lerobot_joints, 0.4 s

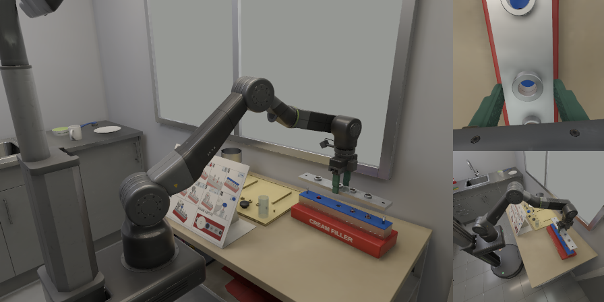R joints 16 60 44 0 76 -103, 706 -251 171, 1 0 -100, 100 -6 1, 58. Torso joints 545. Base. Camera -298 -728 665, 65 70 -32, 73 -69 -2
{"j1.pos": 15.9, "j2.pos": 60.4, "j3.pos": 43.5, "j4.pos": 0.3, "j5.pos": 75.7, "j6.pos": -102.8, "grip.pos": 53, "t1.pos": 544.7, "forward.pos": 0.0, "left.pos": 0.0, "turn_left.pos": 0.0}

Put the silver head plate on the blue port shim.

{"j1.pos": 16.7, "j2.pos": 61.7, "j3.pos": 45.0, "j4.pos": -0.2, "j5.pos": 72.9, "j6.pos": -103.2, "grip.pos": 43, "t1.pos": 545.0, "forward.pos": 0.0, "left.pos": 0.0, "turn_left.pos": 0.0}
